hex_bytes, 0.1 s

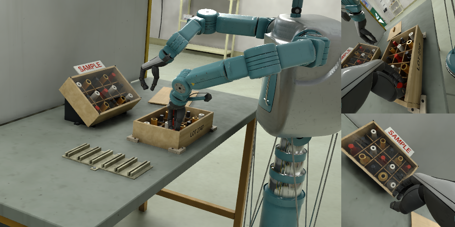R -50 495 1897, 0 100 1, -88 0 47, 14, tips 14 32 125, 24 62 126, 6 62 125. L 60 564 1582, 1 100 -5, 29 -5 -95, 12, tips 15 -33 124, 24 -59 126, 6 -60 125. Base. Camera 628, 2 30 95, 100 -8 0

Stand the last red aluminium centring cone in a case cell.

800800800800800800D988008008008008008008008008007FC7FE810800800800E5080186981D80C7B68118027DD821800800800
